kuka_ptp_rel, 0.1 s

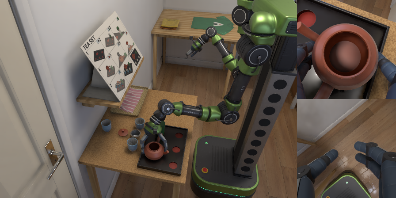R joints 38 -18 145 42 -97 93, 383 -359 151, 41 -29 -87, -57 -82 0, 28, tips 0 -23 146, 12 22 146, -12 22 147. L joints 17 0 107 -29 -64 168, 474 478 42, -17 56 -81, 96 27 -1, 94, tips 0 55 146, 12 -56 146, -12 -55 147. Torso joints 573. Base. Camera 314 1288 1070, 17 -75 -64, -98 -22 0

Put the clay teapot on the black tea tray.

R: GRIP(28.0)
L: PTP_REL {A1 0.01, A2 0.04, A3 0.18, A4 0.05, A5 -0.18, A6 -0.12}
L: GRIP(81.7)
L: SET_thumb({thumb_x 0.0, thumb_y 8.1, thumb_z -0.5})
L: SET_index({index_x 0.0, index_y -7.6, index_z -0.5})
L: SET_middle({middle_x 0.0, middle_y -7.1, middle_z -0.5})
